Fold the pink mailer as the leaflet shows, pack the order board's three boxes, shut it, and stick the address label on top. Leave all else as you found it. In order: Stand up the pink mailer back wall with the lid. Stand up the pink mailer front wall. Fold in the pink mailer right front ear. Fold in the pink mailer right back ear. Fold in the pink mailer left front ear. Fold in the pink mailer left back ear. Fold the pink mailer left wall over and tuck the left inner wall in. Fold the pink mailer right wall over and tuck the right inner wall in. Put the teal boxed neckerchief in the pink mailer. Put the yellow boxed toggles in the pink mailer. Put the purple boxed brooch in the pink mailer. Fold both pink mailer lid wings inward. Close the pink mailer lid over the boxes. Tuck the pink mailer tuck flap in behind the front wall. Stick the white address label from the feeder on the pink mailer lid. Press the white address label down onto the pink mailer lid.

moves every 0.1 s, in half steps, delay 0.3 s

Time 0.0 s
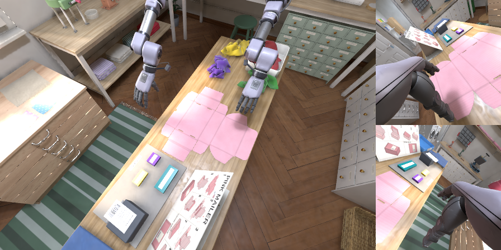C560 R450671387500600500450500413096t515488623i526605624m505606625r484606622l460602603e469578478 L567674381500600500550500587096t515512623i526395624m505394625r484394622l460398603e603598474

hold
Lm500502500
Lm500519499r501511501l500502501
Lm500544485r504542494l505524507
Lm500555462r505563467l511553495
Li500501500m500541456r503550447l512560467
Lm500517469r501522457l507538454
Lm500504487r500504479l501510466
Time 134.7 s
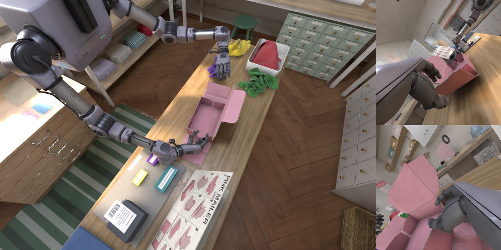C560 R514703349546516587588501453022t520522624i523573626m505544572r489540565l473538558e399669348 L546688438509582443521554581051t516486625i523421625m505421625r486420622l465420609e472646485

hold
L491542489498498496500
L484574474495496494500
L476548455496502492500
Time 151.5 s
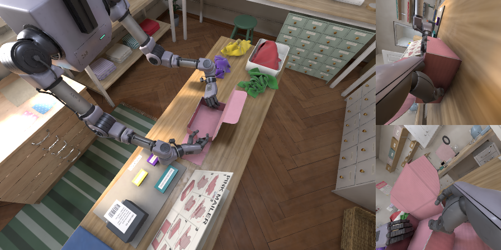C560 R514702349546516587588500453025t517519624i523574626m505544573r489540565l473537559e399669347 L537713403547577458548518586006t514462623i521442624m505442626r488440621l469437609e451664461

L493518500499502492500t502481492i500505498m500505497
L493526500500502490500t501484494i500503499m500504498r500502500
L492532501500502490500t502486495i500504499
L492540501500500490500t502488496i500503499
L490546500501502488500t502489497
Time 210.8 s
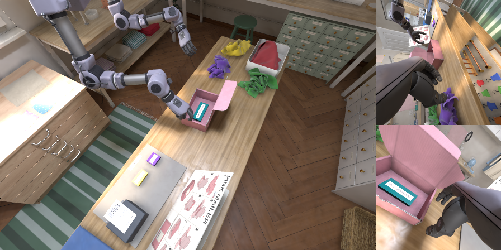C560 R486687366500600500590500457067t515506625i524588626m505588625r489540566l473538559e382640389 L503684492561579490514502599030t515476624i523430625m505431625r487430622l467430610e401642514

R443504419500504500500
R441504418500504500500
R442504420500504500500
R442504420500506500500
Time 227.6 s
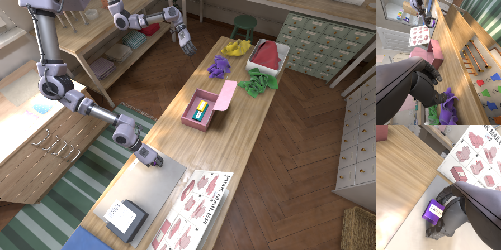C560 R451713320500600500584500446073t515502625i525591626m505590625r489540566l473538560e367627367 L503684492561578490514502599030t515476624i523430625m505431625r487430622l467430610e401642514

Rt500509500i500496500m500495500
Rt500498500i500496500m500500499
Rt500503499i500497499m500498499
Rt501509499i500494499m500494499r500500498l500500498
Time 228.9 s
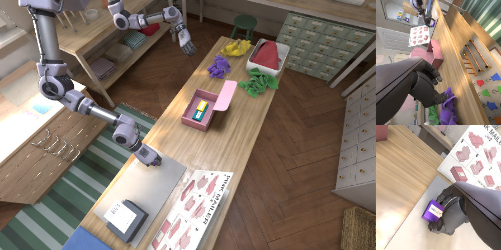C560 R451713320500600500584500446045t515515625i523575625m505575625r489541560l473538555e367627367 L503684492561578490514502599030t515476624i523430625m505431625r487430622l467430610e401642514

hold
R500472500r500501499l500501498
R502440501
R507420515
R518414536
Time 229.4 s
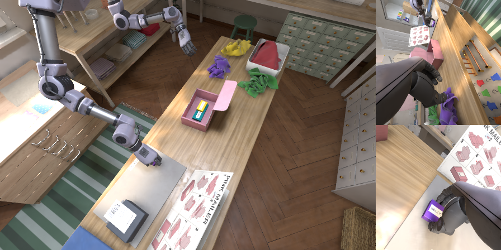C560 R451713320500600500584500446045t515515625i523575625m505575625r488542557l473539553e367627367 L503684492561578490514502599030t515476624i523430625m505431625r487430622l467430610e401642514

R534428559
R546448573503498500500
R555470580503496500500
R561484579500492500500
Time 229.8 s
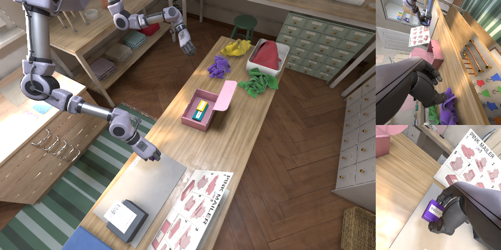C560 R453697323500600499584500446045t515515625i523575625m505575625r488543556l472540551e360617359 L503684492561579490514502599030t515476624i523430625m505431625r487430622l467430610e401642514

R564492579500490500500
R565492580500490500500
R567492578500492500500
R567492578500492500500
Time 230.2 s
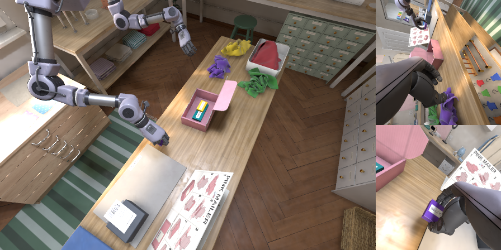C560 R466689342500600500586500449045t515515625i523575625m505575625r488543556l472540551e366628369 L503684492561578490514502599030t515476624i523430625m505431625r487430622l467430610e401642514

R564492579500492500500
R557492571500492500500
R539494546
hold
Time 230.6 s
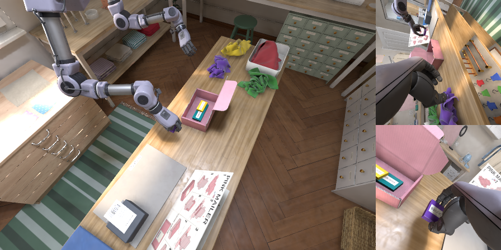C560 R478688357500600500589500454045t515515625i523575625m505575625r488543556l472540551e376637382 L503684492561578490514501599030t515476624i523430625m505431625r487430622l467430610e401642514

R498502499
hold
hold
hold
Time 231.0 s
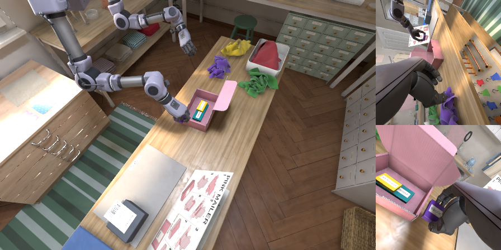C560 R487686367500600500590500457045t515515625i523575625m505575625r488543556l472540551e384641392 L504684492561578490514501599030t515476624i523430625m505431625r487430622l467430610e401642514

R526500519
R552502538
R567502551
R562502548500498500500
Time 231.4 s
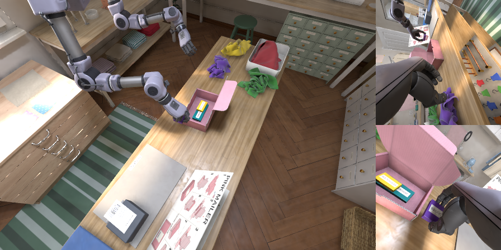C560 R486687367500600500590500457045t515515625i523575625m505575625r488543556l472540551e384641392 L503684492561578490514502599030t515476624i523430625m505431625r487430622l467430610e401642514

R559504545
R559508545
R555530540
R545554533
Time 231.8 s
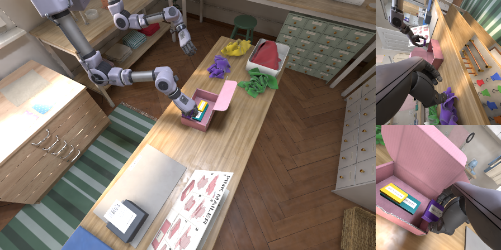C560 R499687376500600500591500458045t515515625i523575625m505575625r488543556l472540551e397643403 L503684492561578490514501599030t515476624i523430625m505431625r487430622l467430610e401642514

R524564518
R508562506
R498560499
R498556499
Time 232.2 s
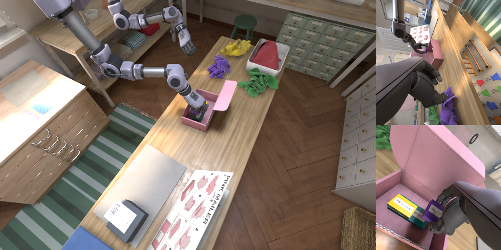C560 R510693385500600500591500458045t515515625i523575625m505575625r488543556l472540551e409640412 L503684492561578490514501599030t515476624i523430625m505431625r487430622l467430610e401642514

R498544499
R500526500
hold
R500504500
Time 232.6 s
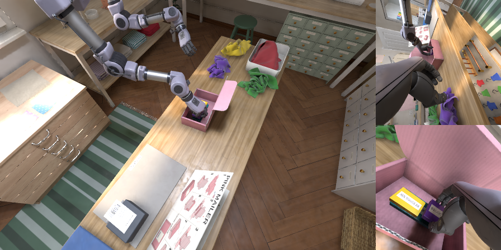C560 R511707385500600500591500458045t515515625i523575625m505575625r488543556l472540551e412639413 L503684492561578490514502599030t515476624i523430625m505431625r487430622l467430610e401642514

hold
hold
Rt501511498i500495499m500494498
Rt500504500i500498500m500498500
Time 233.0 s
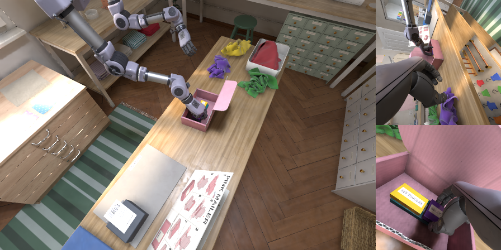C560 R511710385500600500591500458045t515515625i523575625m505575625r488543556l472540551e413639413 L503684492561578490514502599030t515476624i523430625m505431625r487430622l467430610e401642514

Rt500499500i500501500m500501500
hold
Ri500501500m500501500
Rt500499500i500501500m500501500
Rt500497500i500503500m500503500
Rt500494500i501507500m500508500r500499503l500499502
Rt500495500i501507500m500507500r500499505l500499504
Rt500498500r500499505l501498505
Rt500501500r500499505l500499505
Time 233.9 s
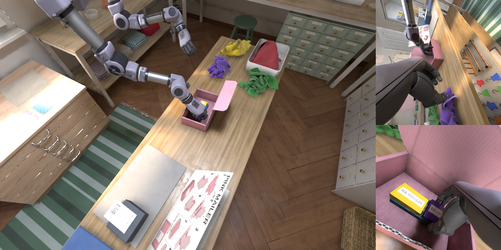C560 R511710385500600500591500458050t515512625i523578626m505577625r488543556l472540551e413639413 L503684492561578490514502599030t515476624i523430625m505431625r487430622l467430610e401642514

Rr500499505l500499504
Rr500499504
hold
R500496500l500500501
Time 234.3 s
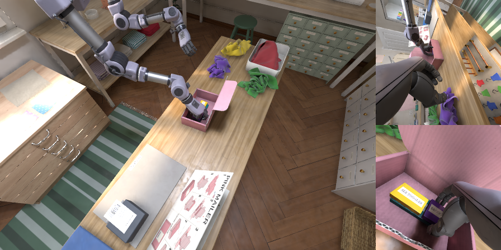C560 R511710385500600500591500458061t515508625i524584626m505584625r489541562l473538556e413639413 L503684492561578490514502599030t515476624i523430625m505431625r487430622l467430610e401642514

R500476500
R500452500
R500432500
R497422500
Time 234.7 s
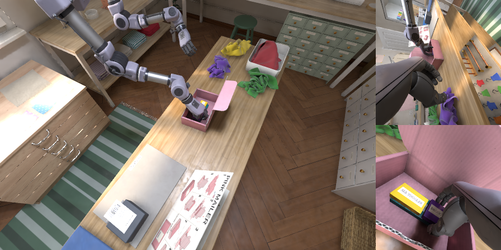C560 R511709385500600500591500458060t515509625i524584626m505584625r489540566l473537559e413639413 L503684492561578490514502599030t515476624i523430625m505431625r487430622l467430610e401642514

R482416507
R469416515
R475446511
hold
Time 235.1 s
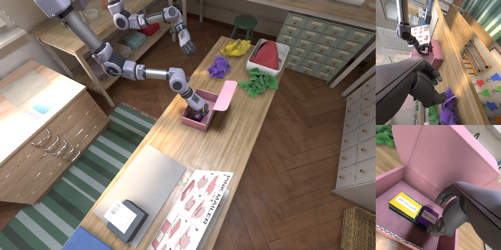C560 R511697385500600500591500458060t515509625i524584626m505584625r489540566l473537560e410640413 L503684492561578490514502599030t515476624i523430625m505431625r487430622l467430610e401642514

hold
R502500501
hold
hold
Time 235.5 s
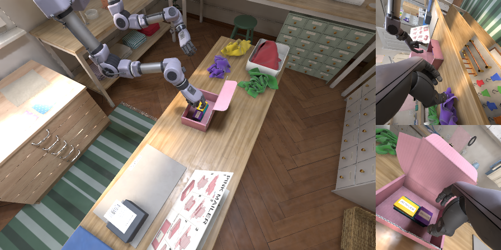C560 R506685387500600500591500458060t515509625i524584626m505584625r489540566l473537560e405642414 L503684492561579490514502599030t515476624i523430625m505431625r487430622l467430610e401642514

hold
R502500501
hold
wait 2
Rt500499500i500501500
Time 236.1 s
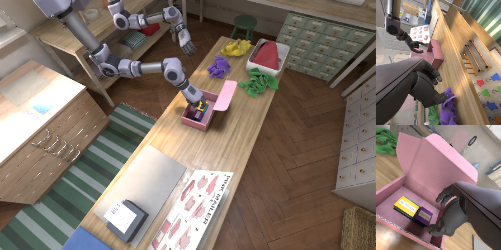C560 R507685387500600500591500458060t515509625i524584626m505584625r489540566l473537560e405642414 L503684492561578490514502599030t515476624i523430625m505431625r487430622l467430610e401642514

Rt500495501i501506501m500504501r500499505l500500501
Rt500487500i501512501m500511501r500502526l501497514
Rt500482499i502518499m500517500r498529551l499511539
Rt500484498i501511499m500517499r496557549l492543546
Ri501508498r495557527l487563528
Rr497539504l490548506
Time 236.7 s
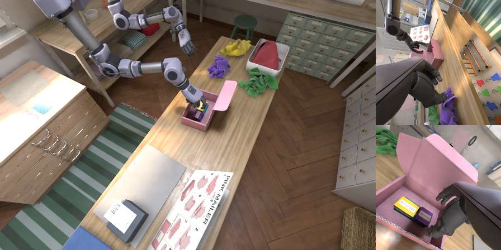C560 R507685388500600500591500458078t515501625i525594627m505592626r489539583l474534569e405642414 L503684492561578490514502599030t515476624i523430625m505431625r487430622l467430610e401642514

Rm500502500r498517498l495525494
Rr499508499l498510495
R496498505508498499500t500508501i500496501m500496500r500496500l503487504 L499498504495498506500t500502500i500498500m500498500r500498500l500498500
R490494510522496494500t500511501i499493501m500492500r501490500l501494503 L498496513485492517500
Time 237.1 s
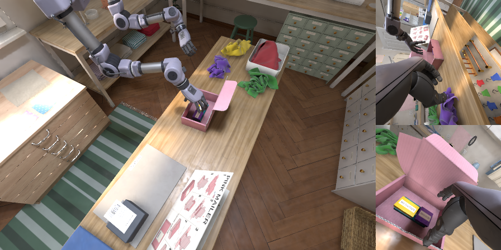C560 R507685388500600500591500458096t515488623i526605625m505606625r484601622l462595607e405642414 L503684492561578490514502599030t515476624i523430625m505431625r487430622l467430610e401642514

R482492514533496489500t500513501i499490501m500489500r501489500l501495503 L497494520478488523500
R481492516537494490500t500511500i499490500m500489500r501490500l500499501 L496494522477488525500
R483492517537494490500t500511500i499490500m500489500r501490500l501494502 L496494522476488527500
R484492515538494488500t500511500i499490500m500489500r501490500l502491501 L499494522476486527500
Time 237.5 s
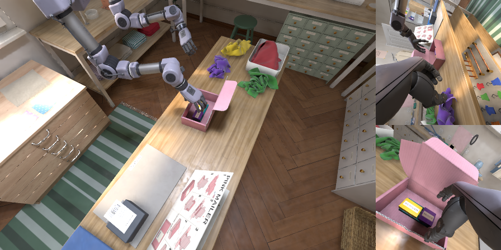C560 R506684389503599511592501460088t515497624i525599626m505600625r485597622l463591608e403642412 L503684494555582487510510599033t515477624i523429625m505429626r487429622l467428610e402643517

R481494516538494488500t500511500i499490500m500489500r501490500l502490500 L498494523477486525500
R482494514537494490500t500511500i499490500m500489500r501489500l502490500 L496496522477488525500
R484494515537494490500t500510500i499489500m500489500r501489500l502491500 L496496522476488527500
R485494517538494488500t500499500i499493500m500497500r500496500l501497500 L498494523474488526500
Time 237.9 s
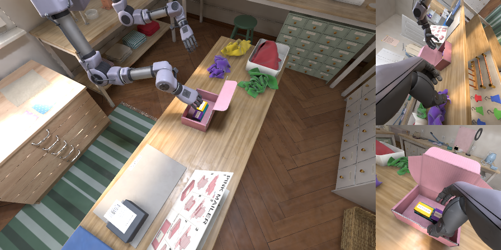C560 R502682394510592538594504465061t515510624i524586626m505586625r486585622l464584610e395643402 L502683498540588476496528596034t515478624i523428625m505429626r487428622l467428610e405643527

R483494517538494488500t500503500i500498500m500499500r500496500l501496500 L496494522475488524500
R483496517537494490500t500499500i500498500m500498500l500499500 L496496522477486525500
R483496517537494490500t500504500i500496500m500495500l501497500 L496496522476486527500
R483496517537494490500t500502500i500497500m500499500r500499500 L496496522476488527500
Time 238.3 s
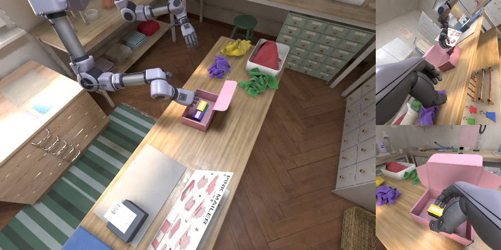C560 R498681399514577562596505471043t515518624i523575626m505576625r487575622l466575609e388641391 L500682503525589462481543588034t515478624i523428625m505429626r487428622l467428610e406643538

R484496518537494490500t501508499i500494499m500498500l500499500 L495496524477488525500
R485498517537494490500t500502500i500499500m500498500 L496498522477486525500
R484498518538494488500t500503499i500498499 L495498524476486527500
R484496518538494488500t500498500i500502500 L496498522476488527500
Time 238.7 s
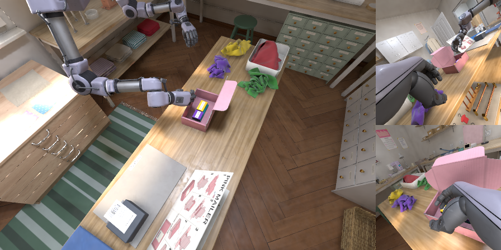C560 R494679404516554583597505478035t515522624i523571626m505574625r487572622l467572609e383637382 L499680507511584447461553576034t515478624i523428625m505429626r487428622l467428610e407641548

R485496521537494490500 L495498524477488525500
R485496521537494490500t500498501 L496498522477488525500
R485496521538492488500 L493498522476486527500
R485496521538492488500 L495498524476486527500
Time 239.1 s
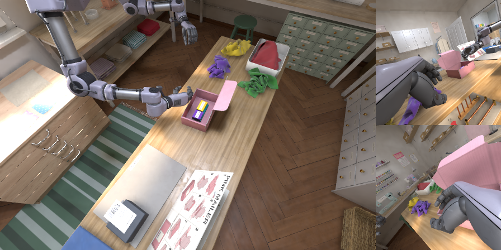C560 R491677408516531594598503482032t515524624i523570625m505571625r487572622l467572609e384636380 L498680511502576435445555563034t515478624i523428625m505429626r487428622l467428610e408640553

R488496516529496491500 L495500524477488525500
L495498521477488525500
R499500502503498500500 L493498520477488525500
L493500520476486527500
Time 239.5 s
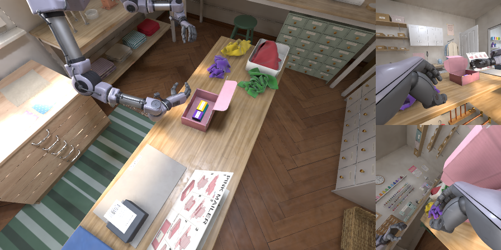C560 R488676413513503599599499487034t515522625i523571625m505571625r487572622l467572609e388636381 L496679516495562422429553547034t515478624i523428625m505429626r487428622l467428610e407638558

L495500521476486527500
L493498522477488525500
L493500520477488525500
L493500520477488525500
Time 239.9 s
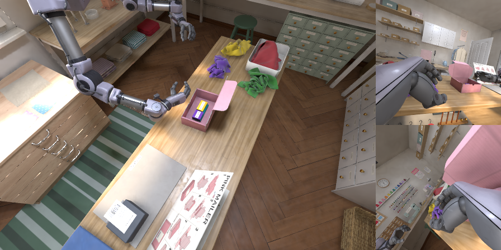C560 R488675414512500599599498488034t515522625i523571625m505571625r487572622l467572609e389637382 L495678520493546412416545530034t515478624i523428625m505429626r487428622l467428610e406637562

L492500521477486525500
L492498521476486527500
L493500520476488527500
L493498520477488525500
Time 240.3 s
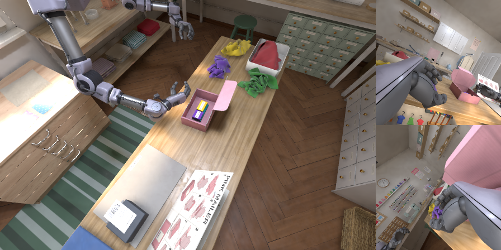C560 R488675414512500599599498488034t515522625i523571625m505571625r487572622l467572609e389637382 L494677524494529404406531515034t515478624i523428625m505429626r487428622l467428610e403637565

L493498520477486525500
R500500500 L490500520476486527500
L492500514480490520500
L498500506490496510500
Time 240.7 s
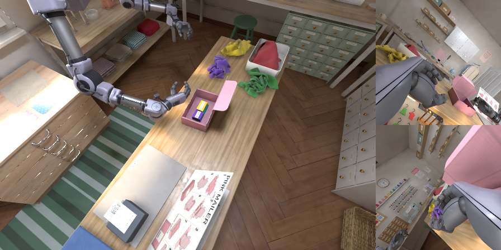C560 R488675414512500599599498488034t515522625i523571625m505571625r487572622l467572609e389637382 L492676529500511401401514502034t515478624i523428625m505429626r487428622l467428610e399637567

L502498501
hold
hold
hold
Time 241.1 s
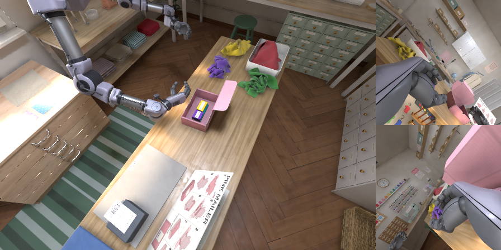C560 R488675414512500599599498488034t515522625i523571625m505571625r487572622l467572609e390637382 L491675531505500400400501495034t515478624i523428625m505429626r487428622l467428610e396637569

hold
hold
L501500498
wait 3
B503498496
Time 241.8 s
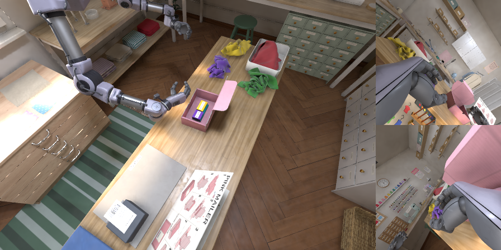C560 R488675414512500599599498488034t515522625i523571625m505571625r487572622l467572609e390637382 L492675531505500400400501495034t515478624i523428625m505429626r487428622l467428610e396637569

B512493484
B523486468
B534479453
B542474441
B547471434
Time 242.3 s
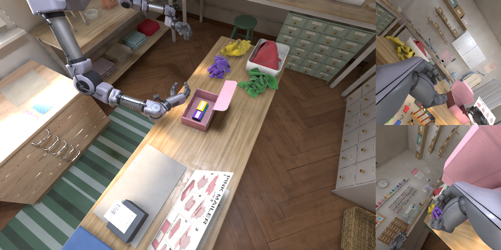C560 R488676411514500599599498486034t515522625i523571625m505571625r487572622l467572609e390637381 L494675528503500400400501497034t515478624i523428625m505429626r487428622l467428610e399637567

B548470432
B548470433
B542473441
B534478452
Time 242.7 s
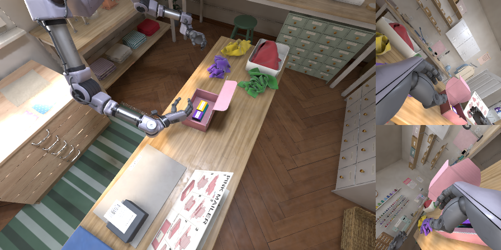C560 R492675380530500595595498470034t515522625i523571625m505571625r487572622l467572609e390637368 L518675495487500401401502513034t515478624i523428625m505429626r487428622l467428610e430637550

B524485465
L496500505 B513493482
hold
hold
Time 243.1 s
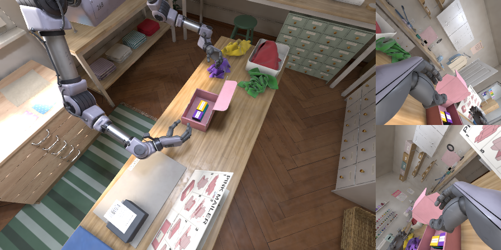C560 R491675347547500588588498453034t515522625i523571625m505571625r487572622l467572609e388637353 L536675454469500405405502531034t515478624i523428625m505429626r487428622l467428610e460637525

hold
hold
L501500498
hold
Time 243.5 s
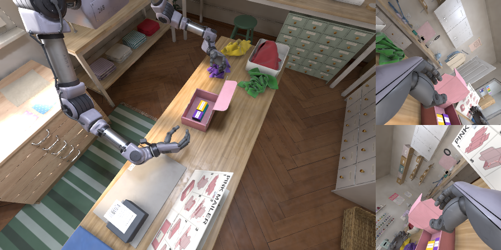C560 R490675342549500587587498451034t515522625i523571625m505571625r487572622l467572609e387637351 L538675448466500406406501534034t515478624i523428625m505429626r487428622l467428610e465637520

hold
R506500499 L502500497
R531500495502496504500 L521500481502502504500
R559500491504492508500 L543500465502506507500
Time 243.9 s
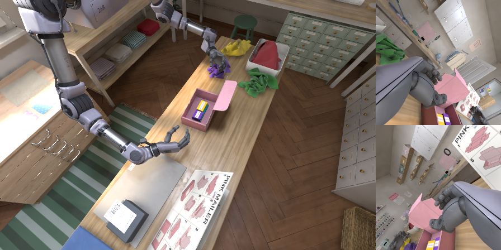C560 R489675342549500587587498451034t515522625i523571625m505571625r487572622l467572609e387637351 L538675448466500406406501534034t515478624i523428625m505429626r487428622l467428610e465637520

R574498487504492508500 L557498455504508508500
R575500485503492510500 L556498454504508508500
R570502489503492510500 L551502458504506508500
R568500495501492508500 L547502455504506508500
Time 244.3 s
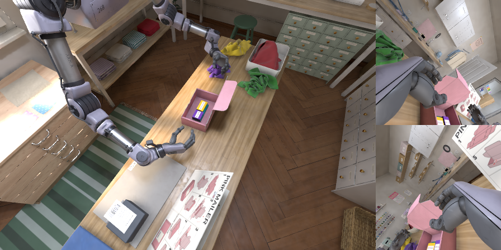C560 R498675340546500589589502454034t515522625i523571625m505571625r487572622l467572609e394637350 L544675443463500407407498537034t515478624i523428625m505429626r487428622l467428610e469637516

R557498520501496506500 L522500447
R540500547 L490500439
R522506558 L471504444
R519504551 L477502451
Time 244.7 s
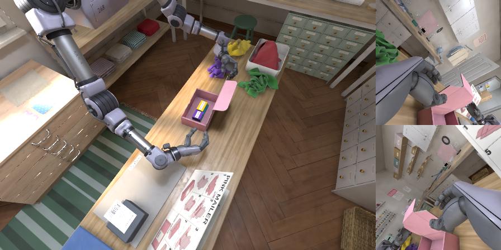C560 R513675339541500591591508459034t515522625i523571625m505571625r487572622l467572609e415632347 L555675433459500409409492541034t515478624i523428625m505429626r487428622l467428610e484633502

R519498529 L492498467
R506498509
hold
hold
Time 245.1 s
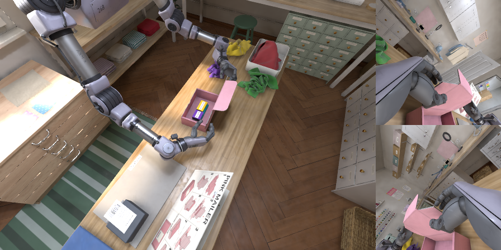C560 R519675350541500591591509459034t515522625i523571625m505571625r487572622l467572609e417634354 L550675421459500409409491541034t515478624i523428625m505429626r487428622l467428610e480635496

hold
hold
hold
L499500502
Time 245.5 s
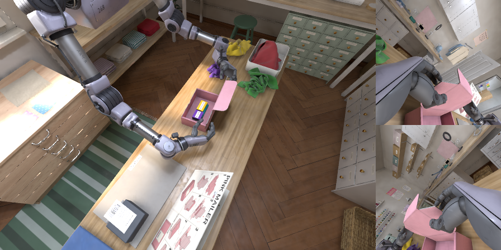C560 R519675350541500591591509459034t515522625i523571625m505571625r487572622l467572609e417635355 L550675421459500409409491541034t515478624i523428625m505429626r487428622l467428610e480636495

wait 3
Rt500504500i500497500m500496500r500496500l501497500 Lt500496500i500503500m500504500r500504500l501503500
Rt500506500i500496500m500495500r501494500l501495500 Lt500495500i500505500m500505500r500505500l501505500
Rt500506500i500496500m500495500 Lt500495500m500506500r500505500
Rt500505500i500496500m500495500r501494500l501495500 Lt500496500i500505500m500506500r500505500l501505500
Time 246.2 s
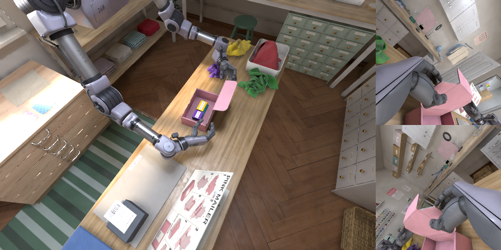C560 R519675350541500591591509459034t515522625i523571625m505571625r487572622l467572609e417635355 L550675421459500409409491541034t515478624i523428625m505429626r487428622l467428610e480636495

Rt500505500i500496500m500495500r501494500l501495500 Lt500496500i500505500m500506500r500505500l501505500
Rt500505500i500495500m500495500r501494500l501495500 Lt500496500i500505500m500506500r500505500l501505500
Rt500505500i500495500m500495500r501494500l501495500 Lt500496500i500505500m500506500r500505500l501506500
Rt500505500i500495500m500495500r501494500l501495500 Lt500496500i500505500m500506500r500505500l501506500
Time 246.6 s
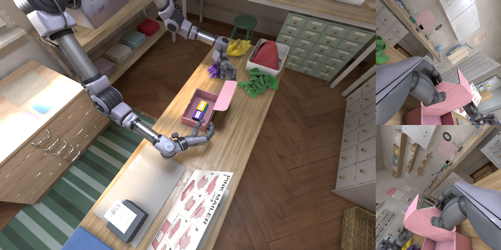C560 R519675350541500591591509459023t515528625i522567625m505565625r488566622l468567609e417635355 L550675421459500409409491541023t515472624i522434625m505435626r488434622l468433610e480636495

Rt500505500i500495500m500495500r501494499l501494500 Lt500496500i500505500m500506500r500505500l501506500
Rt500505500i500495500m500495500r501494499l501494500 Lt500496500i500505500m500506499r500505500l501506500
Rt500505500i500495500m500494500r500495500l501494500 Lt500496500i500505500m500505499r500505500l501506500
Rt500501500i500495500m500495500r500499500 Lt500496500i499505500m500501500r500506500
